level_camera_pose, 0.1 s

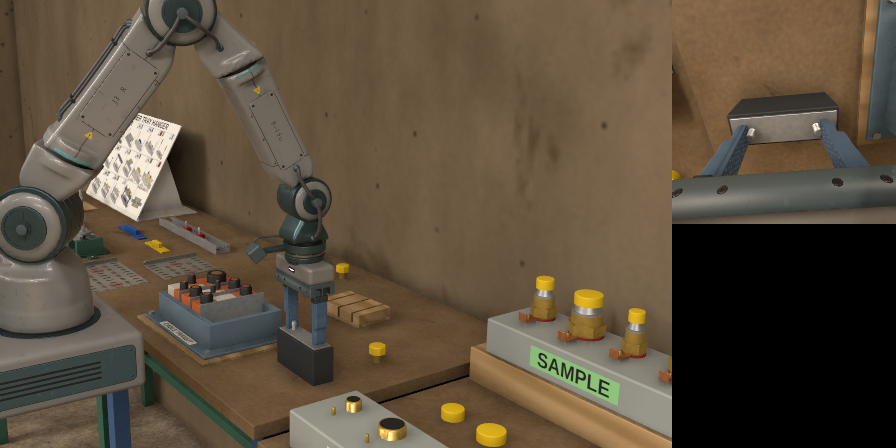R -47 553 1410, 1 100 0, -54 0 84, 75. Base. Camera 629, 0 26 97, 100 -1 0
R488638602501600500446500584075 B500500500

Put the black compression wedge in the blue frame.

R487632604501600500446500584065
